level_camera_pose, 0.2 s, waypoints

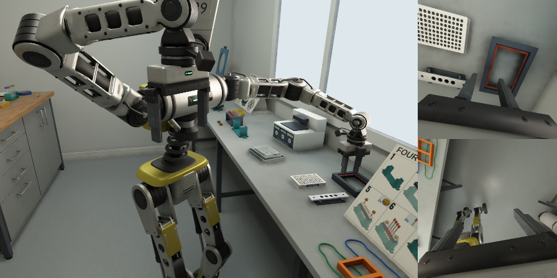R -53 172 517, 0 100 0, -67 0 -75, 110. L 572 517 1013, -1 100 0, 98 1 19, 44. Base. Camera 604, 0 35 94, 100 0 0
R487543379500600500433500425110 L643629503499600500598501519044 B500500500

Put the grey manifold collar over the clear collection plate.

L643631503500600500598500519044
